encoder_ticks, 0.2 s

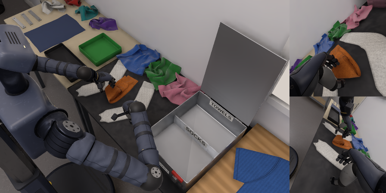R joints 43 52 -66 117 66 -53 -12, 422 -112 904, 0 0 -100, 36 93 0, 53, tips 15 13 124, 21 81 125, 4 81 125, -12 81 122, -27 82 109. L joints 32 40 -61 117 14 -79 64, 472 135 868, 0 0 -100, -100 2 0, 50, tips 15 -14 124, 21 -79 125, 4 -80 125, -12 -80 122, -28 -82 109. Torso joints 763. Base. Camera -26 -738 2062, 41 46 -79, 73 -68 -1
2542,2637,1300,3384,2799,1443,1917,53,15,13,124,21,81,125,4,81,125,-12,81,122,-27,82,109,2412,2501,1352,3384,2204,1148,2778,50,15,-14,124,21,-79,125,4,-80,125,-12,-80,122,-28,-82,109,763,0,0,2048

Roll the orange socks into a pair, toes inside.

2542,2637,1300,3384,2799,1443,1917,53,15,13,124,21,81,125,4,80,125,-12,81,121,-27,82,109,2401,2496,1349,3363,2204,1167,2777,50,15,-14,124,21,-79,126,4,-80,125,-12,-80,122,-28,-83,109,763,0,0,2048
